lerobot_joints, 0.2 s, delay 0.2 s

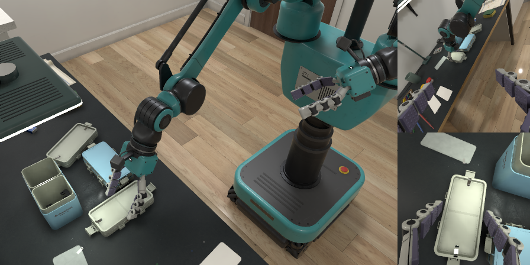R joints -9 76 122 -3 58 8, 877 -60 37, 52 3 -85, 4 -100 -1, 85. L joints 18 8 155 55 60 86, 484 134 269, 70 -52 -50, -71 -61 -35, 116. Torso joints 147. Camera 1043 426 757, -47 -53 -70, -75 66 0
{"right_j1.pos": -8.8, "right_j2.pos": 75.7, "right_j3.pos": 122.2, "right_j4.pos": -3.4, "right_j5.pos": 58.4, "right_j6.pos": 7.5, "right_grip.pos": 74, "left_j1.pos": 17.8, "left_j2.pos": 8.0, "left_j3.pos": 155.0, "left_j4.pos": 55.0, "left_j5.pos": 59.6, "left_j6.pos": 85.7, "left_grip.pos": 100, "t1.pos": 147.5}

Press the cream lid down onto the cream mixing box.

{"right_j1.pos": -9.0, "right_j2.pos": 72.1, "right_j3.pos": 121.7, "right_j4.pos": -3.8, "right_j5.pos": 58.9, "right_j6.pos": 7.7, "right_grip.pos": 74, "left_j1.pos": 17.7, "left_j2.pos": 8.1, "left_j3.pos": 155.1, "left_j4.pos": 54.9, "left_j5.pos": 59.6, "left_j6.pos": 85.8, "left_grip.pos": 100, "t1.pos": 147.5}
